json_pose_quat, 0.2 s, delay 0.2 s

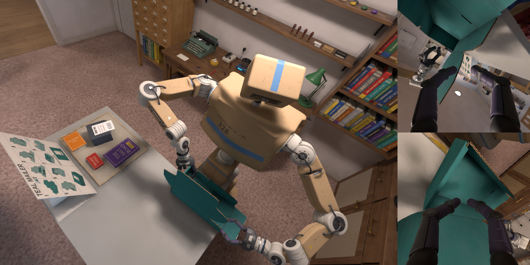R 327 -55 1018, 5 42 -90, -65 70 29, 12, tips 0 -14 146, 0 14 146. L 392 226 1020, 19 -92 -33, 77 35 -53, 27, tips 0 22 146, 0 -21 147. Base. Camera 677 129 1932, -53 -30 -79, -64 75 15
{"right": {"position": [0.327, -0.055, 1.018], "rotation": [0.098, -0.333, 0.917, 0.195], "gripper": 0.012, "thumb": [0.000, -0.014, 0.146], "index": [0.000, 0.014, 0.146]}, "left": {"position": [0.392, 0.226, 1.020], "rotation": [0.319, 0.309, 0.756, -0.481], "gripper": 0.027, "thumb": [0.000, 0.022, 0.146], "index": [0.000, -0.021, 0.147]}, "base": [0.000, 0.000, 0.000]}

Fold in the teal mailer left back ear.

{"right": {"position": [0.335, -0.029, 1.017], "rotation": [0.047, -0.110, 0.967, 0.227], "gripper": 0.017, "thumb": [0.000, -0.017, 0.146], "index": [0.000, 0.016, 0.146]}, "left": {"position": [0.391, 0.236, 1.012], "rotation": [0.279, 0.233, 0.783, -0.505], "gripper": 0.044, "thumb": [0.000, 0.031, 0.146], "index": [0.000, -0.031, 0.147]}}
